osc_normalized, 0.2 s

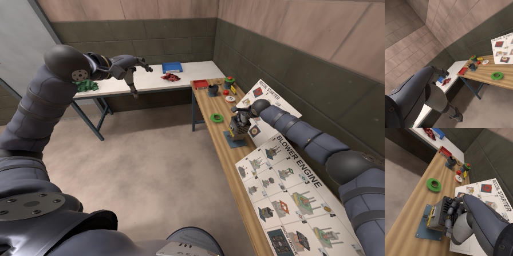R 719 -98 1030, 0 -1 -100, 97 23 0, 5, tips 17 33 106, 21 60 108, 7 45 70, -10 41 62, -22 41 56. L 518 330 1326, 47 -5 -88, -88 8 -47, 96, tips 15 13 123, 24 -106 124, 6 -106 126, -10 -40 66, -22 -39 60. Base. Camera 127 22 1556, 66 19 -72, 27 -96 0

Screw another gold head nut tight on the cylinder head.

[0.000, 0.000, 0.000, 0.000, 0.000, 0.000, 0.96, -0.032, 0.014, 0.000, 0.022, -0.015, 0.001, 0.000, 0.000, 0.000, 0.000, 0.000, 0.000, 0.000, 0.000, 0.000, 0.000, 0.000, 0.000, 0.000, 0.000, 0.000, -1.00, 0.000, 0.000, 0.000, 0.000, 0.000, 0.000, 0.000, 0.000, 0.000, 0.000, 0.000, 0.000, 0.000, 0.000, 0.000, 0.000, 0.000, 0.000]
